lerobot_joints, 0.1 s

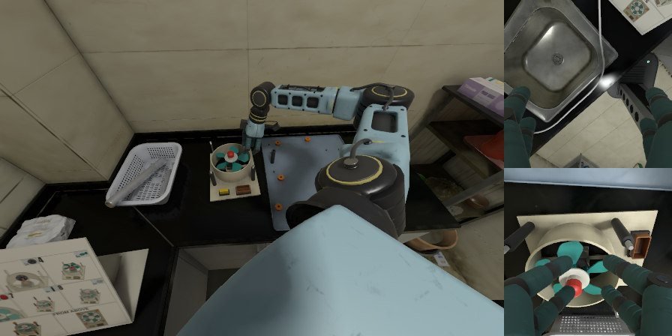R joints 57 86 -67 101 94 -71 -126, 442 -415 152, 13 18 -97, -76 65 2, 29, tips 18 -23 130, 19 23 131, -19 22 131, -19 -22 131. L joints 91 114 -54 135 -62 115 -62, 231 392 369, 0 0 -100, 0 -100 0, 112, tips 19 66 131, 19 -66 131, -19 -66 131, -19 66 131. Torso joints 709. Base. Head -48 51. Camera 102 -57 638, 42 -46 -78, -74 -67 0
{"right_j1.pos": 57.2, "right_j2.pos": 85.9, "right_j3.pos": -66.9, "right_j4.pos": 101.5, "right_j5.pos": 94.4, "right_j6.pos": -70.8, "right_j7.pos": -125.8, "right_grip.pos": 26, "right_thumb_x.pos": 18.1, "right_thumb_y.pos": -22.7, "right_thumb_z.pos": 130.3, "right_index_x.pos": 18.6, "right_index_y.pos": 22.7, "right_index_z.pos": 130.9, "right_middle_x.pos": -18.6, "right_middle_y.pos": 22.1, "right_middle_z.pos": 130.6, "right_ring_x.pos": -18.6, "right_ring_y.pos": -22.1, "right_ring_z.pos": 130.6, "left_j1.pos": 91.3, "left_j2.pos": 113.7, "left_j3.pos": -54.1, "left_j4.pos": 135.4, "left_j5.pos": -61.9, "left_j6.pos": 115.5, "left_j7.pos": -61.9, "left_grip.pos": 100, "left_thumb_x.pos": 18.6, "left_thumb_y.pos": 66.1, "left_thumb_z.pos": 131.0, "left_index_x.pos": 18.6, "left_index_y.pos": -66.1, "left_index_z.pos": 131.0, "left_middle_x.pos": -18.6, "left_middle_y.pos": -66.1, "left_middle_z.pos": 131.0, "left_ring_x.pos": -18.6, "left_ring_y.pos": 66.1, "left_ring_z.pos": 131.0, "t1.pos": 708.7, "forward.pos": 0.0, "left.pos": 0.0, "turn_left.pos": 0.0, "pan.pos": -48.0, "tilt.pos": 51.3}

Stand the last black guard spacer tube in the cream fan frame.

{"right_j1.pos": 53.6, "right_j2.pos": 94.8, "right_j3.pos": -69.0, "right_j4.pos": 97.2, "right_j5.pos": 101.8, "right_j6.pos": -63.3, "right_j7.pos": -132.8, "right_grip.pos": 26, "right_thumb_x.pos": 18.1, "right_thumb_y.pos": -22.6, "right_thumb_z.pos": 130.3, "right_index_x.pos": 18.6, "right_index_y.pos": 23.2, "right_index_z.pos": 130.8, "right_middle_x.pos": -18.6, "right_middle_y.pos": 21.5, "right_middle_z.pos": 130.4, "right_ring_x.pos": -18.6, "right_ring_y.pos": -21.9, "right_ring_z.pos": 130.4, "left_j1.pos": 91.3, "left_j2.pos": 113.5, "left_j3.pos": -54.1, "left_j4.pos": 135.4, "left_j5.pos": -62.0, "left_j6.pos": 115.5, "left_j7.pos": -61.8, "left_grip.pos": 100, "left_thumb_x.pos": 18.6, "left_thumb_y.pos": 66.1, "left_thumb_z.pos": 131.0, "left_index_x.pos": 18.6, "left_index_y.pos": -66.1, "left_index_z.pos": 131.0, "left_middle_x.pos": -18.6, "left_middle_y.pos": -66.1, "left_middle_z.pos": 131.0, "left_ring_x.pos": -18.6, "left_ring_y.pos": 66.1, "left_ring_z.pos": 131.0, "t1.pos": 708.7, "forward.pos": 0.1, "left.pos": 0.0, "turn_left.pos": 0.0, "pan.pos": -48.0, "tilt.pos": 51.3}
